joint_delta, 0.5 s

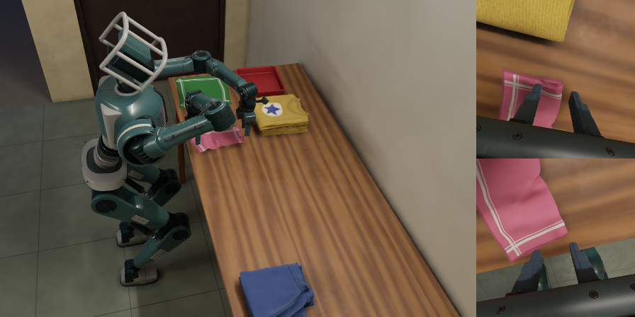R joints 122 16 -111 128 -71 64 102, 279 -30 69, 1 -1 -100, -2 -100 1, 41. L joints 91 7 -87 74 -90 94 66, 497 -20 68, 0 1 -100, -1 -100 -1, 41. Torso joints 254. Base. Camera 15 -1431 1384, 22 67 -71, 96 -26 5

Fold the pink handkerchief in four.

R491488524485505518410500 L507518503518507512407497 B500500500
